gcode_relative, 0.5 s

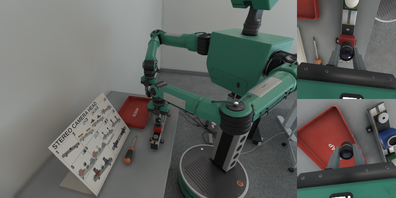R 429 -365 142, 1 0 -100, -45 89 -1, 30. L 533 -95 127, 0 0 -100, -65 76 0, 30. Base. Camera 950 506 744, -43 -73 -54, -86 51 -1

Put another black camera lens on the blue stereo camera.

T1 G91 G1 X-37.5 Y102.5 Z9.5 A0.2 B0.2 C27.1 S0.3
T2 G91 G1 X-0.8 Y0.8 Z-0.2 A0.3 B0.2 C-58.7 S19.9
